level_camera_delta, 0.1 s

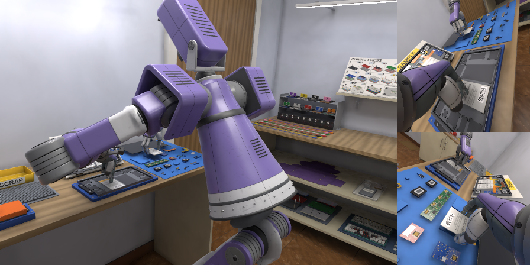R -208 474 1401, 0 100 0, -68 0 -73, 53, tips 15 12 124, 24 81 125, 6 81 126, -10 43 56. L -318 487 1052, 0 100 2, 5 2 -100, 0, tips 21 -44 80, 18 -44 123, 7 -43 74, -10 -40 66. Base. Camera 1316, 1 25 97, 100 -5 0

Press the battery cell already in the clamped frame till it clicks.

R499500500500500500486t500512499i499494500m500493499r500500500 L501512496498500500500t501500500i498492503m500500500r500499500 B500500500
